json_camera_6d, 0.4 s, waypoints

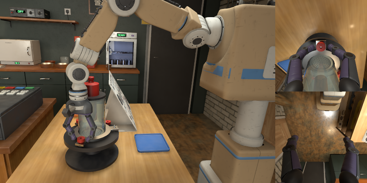R 589 -270 1064, -4 96 27, -99 -1 -11, 126, tips 0 -74 146, 0 74 147. L -205 165 650, -4 96 27, -99 -8 14, 38, tips 0 27 146, 0 -27 147. Base. Camera 480, 4 -96 -27
{"right": {"position": [0.589, -0.270, 1.064], "rotation": [0.100, 0.274, -0.957, -0.994, -0.011, -0.107], "gripper": 0.126, "thumb": [0.000, -0.074, 0.146], "index": [0.000, 0.074, 0.147]}, "left": {"position": [-0.205, 0.165, 0.650], "rotation": [-0.159, 0.259, -0.953, -0.987, -0.078, 0.144], "gripper": 0.038, "thumb": [0.000, 0.027, 0.146], "index": [0.000, -0.027, 0.147]}, "base": [0.000, 0.000, 0.000]}

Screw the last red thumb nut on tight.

{"right": {"position": [0.589, -0.270, 1.064], "rotation": [0.100, 0.274, -0.957, -0.994, -0.012, -0.107], "gripper": 0.126, "thumb": [0.000, -0.074, 0.146], "index": [0.000, 0.074, 0.147]}, "left": {"position": [-0.190, 0.138, 0.642], "rotation": [-0.018, 0.267, -0.963, -0.999, -0.045, 0.007], "gripper": 0.038, "thumb": [0.000, 0.027, 0.146], "index": [0.000, -0.027, 0.147]}, "base": [0.000, 0.000, 0.000]}
